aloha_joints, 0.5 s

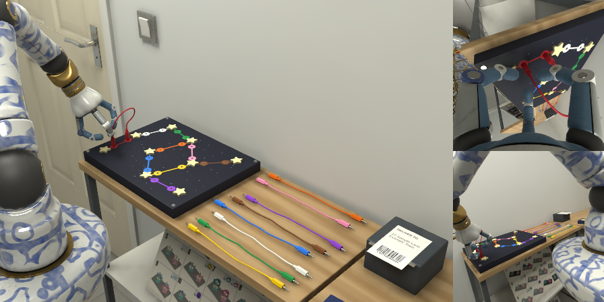R joints -67 40 -20 95 -20 51 106, 449 316 70, 35 -32 -88, 66 -58 47, 33, tips 0 -26 134, 21 12 132, -21 12 132. Torso joints 544. Base. Camera -247 -901 788, 59 64 -50, 72 -69 -2
[-1.169, 0.691, -0.346, 1.661, -0.352, 0.882, 1.849, 0.23, 0.000, -0.026, 0.134, 0.021, 0.012, 0.132, -0.021, 0.012, 0.132, 0.544, 0.000, 0.000, 0.000]

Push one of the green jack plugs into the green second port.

[-1.150, 0.455, -0.347, 1.678, -0.269, 0.979, 1.840, 0.28, 0.000, -0.028, 0.132, 0.024, 0.014, 0.133, -0.024, 0.014, 0.133, 0.544, 0.000, 0.000, 0.000]
